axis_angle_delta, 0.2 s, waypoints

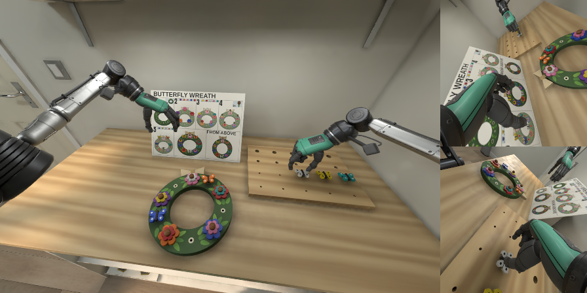R 529 -267 80, 0 1 -100, 7 100 1, 30, tips 15 16 125, 15 78 126, 6 43 74, -10 40 66, -21 39 59. L 620 251 178, 1 0 -100, -14 99 0, 78, tips 15 0 124, 21 -93 125, 4 -93 125, -12 -93 122, -27 -91 108. Base. Head 3 32. Camera 148 4 481, 78 4 -63, 5 -100 -1

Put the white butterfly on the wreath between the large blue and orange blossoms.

right position: 0.2 -2.3 -1.2; rotation: -0.76 0.20 -0.62 0.3; gripper: 2.9; thumb: 0.0 0.0 0.0; index: 0.0 0.0 0.0; ring: 0.0 0.0 0.0; little: 0.0 0.0 0.0
left position: 0.0 0.0 0.0; gripper: 7.8; thumb: 0.0 0.0 0.0; index: 0.0 0.0 0.0; middle: 0.0 0.0 0.0; ring: 0.0 0.0 0.0; little: -0.1 -0.3 -0.2
